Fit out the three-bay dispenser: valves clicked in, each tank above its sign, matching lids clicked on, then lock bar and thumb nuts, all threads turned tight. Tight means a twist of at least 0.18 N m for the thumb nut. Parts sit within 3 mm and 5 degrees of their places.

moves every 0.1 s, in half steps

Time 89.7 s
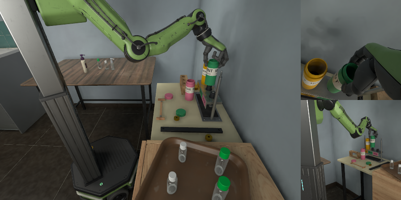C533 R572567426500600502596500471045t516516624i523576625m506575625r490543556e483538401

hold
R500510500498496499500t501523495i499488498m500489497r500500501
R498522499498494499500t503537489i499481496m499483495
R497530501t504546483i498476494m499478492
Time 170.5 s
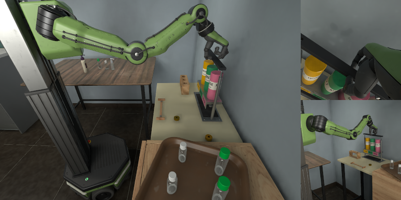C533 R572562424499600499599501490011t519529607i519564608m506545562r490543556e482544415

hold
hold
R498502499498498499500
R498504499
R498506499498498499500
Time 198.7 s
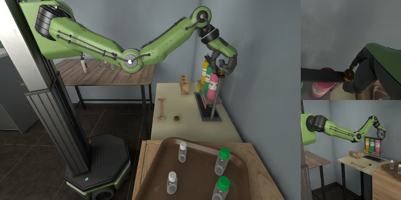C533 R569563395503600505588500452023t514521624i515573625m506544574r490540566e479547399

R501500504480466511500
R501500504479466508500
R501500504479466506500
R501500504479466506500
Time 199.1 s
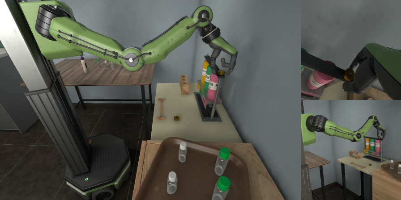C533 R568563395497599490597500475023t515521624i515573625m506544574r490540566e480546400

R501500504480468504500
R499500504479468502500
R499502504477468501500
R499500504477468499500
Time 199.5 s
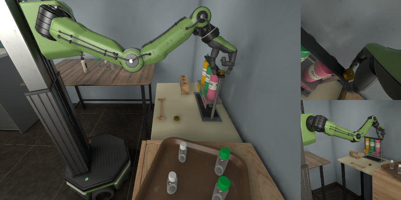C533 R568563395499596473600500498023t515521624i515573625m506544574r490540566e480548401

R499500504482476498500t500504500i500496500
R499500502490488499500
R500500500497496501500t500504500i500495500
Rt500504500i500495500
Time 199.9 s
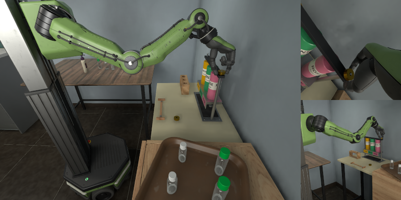C533 R569563395503594465600500510017t515525624i515570625m507544574r490540566e479549401

R500500500502502501500
R500498500504506499500t500504500i499500500
R498498499508512500500t500504500i500501500
R501498498515520500500t501507498i501491498
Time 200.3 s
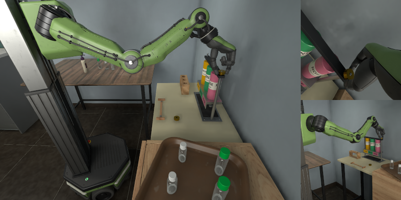C533 R568563395501595468600500506013t515528624i515569626m507544574r490540566e479549401

R501500498519526500500t503523492i505473491m500500497r500500498
R501500498519528500500t505537482i507460480r500500497
R501498498519526500500t506540479i507458477m500500497
R498498499518526497500t508541479i506458477m500500497r500500497
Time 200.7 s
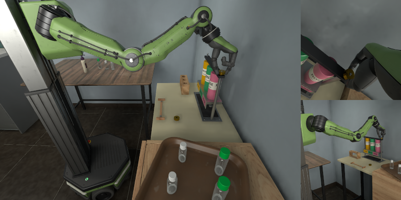C533 R569563395497598482599501487010t512530624i517565625m507544571r490540563e480546401

R498498499518528495500m500500497r500500497
R499498502518528495500m500500497
R501498503518528495500m500500497r500501497
R499498502516526495500
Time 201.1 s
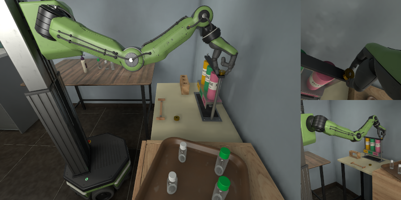C533 R569563394498600495595500467008t509531623i516565625m507544567r490540560e480546400

R499498502517526493500t513539480m500500497r500501497
R500498500517528493500
R499498502516528490500t516539480m500500497r500501498
R499498502516526490500
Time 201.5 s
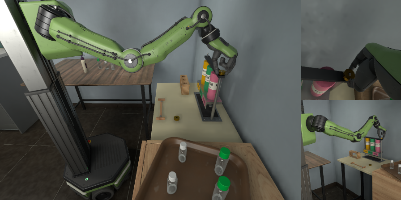C533 R569563394504600507586500450007t507532623i516565625m507544564r490542557e479547399

R499498502513520492500
Rt519539479i507460478m500501499r500501499
R499500504503504499500
Rt521539479
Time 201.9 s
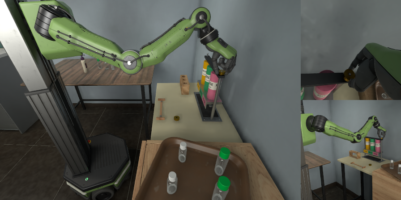C533 R569563394508599512581501442007t505533622i517565625m507545563r490543556e479548398

hold
R501500503
Rt522539479
hold
Rt523539478
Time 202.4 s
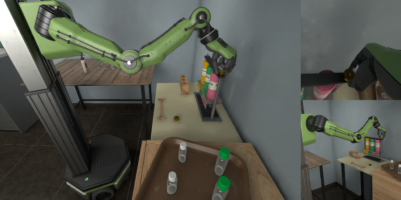C533 R569563394508599512581501441007t506532622i517564625m507545562r490543555e479548398

Rt516526490i503474489
Rt502505499i500495499
Rt499499500i500501500
Rt499498500i500503500
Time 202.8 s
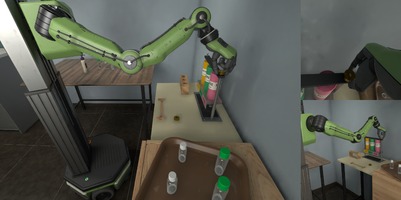C533 R569563395508599512581501441011t504530623i516566625m507545562r490543555e479548398

Rt501498500i500503500
Rt503493500i500506500m500500502r500499502
Rt508490501i499508500m500499506r500499505
Rt509491501i499505500m500498507r500497506
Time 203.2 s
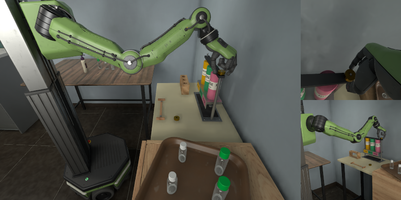C533 R569563395508599512581501441022t509522623i516574625m507544566r490542559e479548398

Rt507496501i499500500m500499507r500498506
Rt503500501m500500506r500499505
Rr500500504
Rt501501500
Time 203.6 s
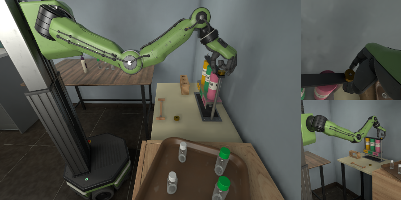C533 R569563395508599512581501441023t514520624i515572625m507543574r490540565e479548398

Rt501501500
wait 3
R501498503492488504500
R501498504485476508500
R501498504482470509500
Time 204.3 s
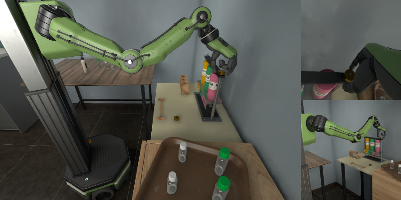C533 R569563395505600508586500448022t515521624i515572625m507543574r490540566e479548399

R501500504482472509500
R501498503483472507500
R499500502483472507500
R499500504481472507500
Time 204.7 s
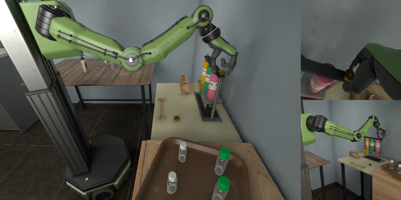C533 R569563395498600495594500467022t515521624i515572625m507543574r490540566e480546400

R501500504482472505500
R501500504482472505500
R499500504482472503500
R499500504480472502500
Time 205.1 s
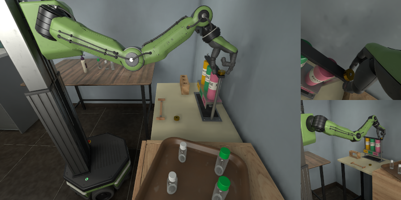C533 R569563395497598481599500487022t515521624i515572625m507543574r490540566e480546401

R499502504480472502500
R499502504481472500500
R499500504482476498500
R499500504488484498500
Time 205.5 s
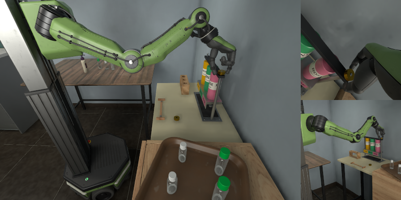C533 R569563395502595468600500507022t515521624i515572625m507543574r490540566e479549401

R499500502
hold
hold
Rt500504500i500496500
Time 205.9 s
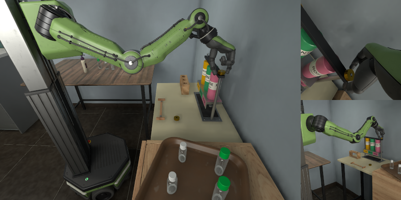C533 R569563395503594466600500510022t515521624i515572625m507543574r490540566e479549401

R499498497
Rt500504500i500496500
Rt500504500i500496500
R500500500t500504500i500496500
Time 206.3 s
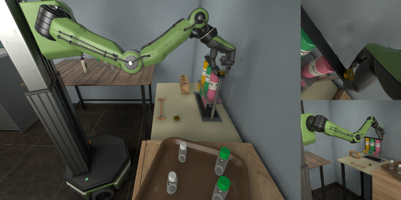C533 R569563395503594466600500509015t515526624i515568625m507543574r490540566e479549401

R501500498504504501500t500504500i500501500
R501500498508512500500t500504500
R501500498515520500500t501507498i501491498
R501500498519526500500t502524491i503474491m500500498r500500498
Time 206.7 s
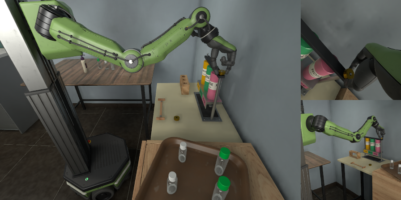C533 R569563395500596473600500499012t515529624i515567625m507543574r490540566e480548401

R501500498521528500500t505538482i507461481m500500497r500500497
R501498498520530498500t506541479i508459478m500500497
R499498497520530496500t508541479m500500497r500500497
R499498502518528495500i508460479m500500497r500500497
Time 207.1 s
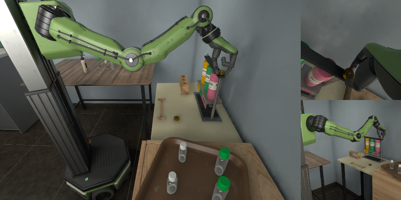C533 R568563394497599488598500478008t513531623i516565625m507544570r490540562e480546400

R501498503518528495500m500500497
R501498503518528495500m500500497r500501497
R499498502519528493500
R499498502518530491500t512540479m500500497r500501497
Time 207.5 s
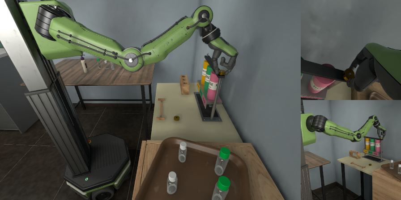C533 R569563395500600501591500458008t508532623i516565625m507544566r490541558e480546399

R499498502518530491500
R499498502518528491500t515539479m500501497r500501498
R499498502516528490500
R499498502511522491500t518539480r500501499
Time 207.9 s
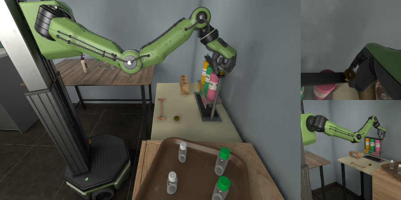C533 R569563395508599512581501441007t505533622i517565625m507545563r490542556e479548398

R499498502506510494500
Rt520538480
Rt521539479i507460479r500501500
R501498504500500500500
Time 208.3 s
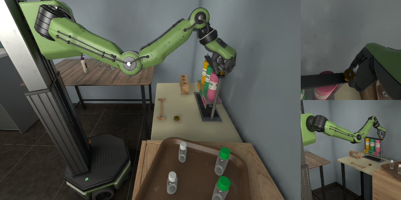C533 R568563394510599513579500439007t505533622i516565625m507545563r490543556e478549398

R501500503
Rt522539478i507461479
hold
hold
Rt515525490i504475490
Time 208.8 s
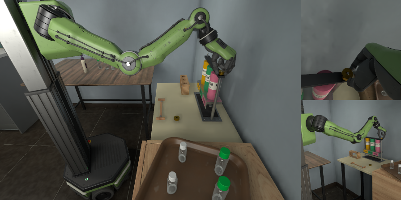C533 R568563393509599513579501439005t511534622i515562624m507545563r490544556e478549397

Rt498504499i501498500
R509498518t494498500i500505501
Rt496497500i500505501
Rt500496500i500504500
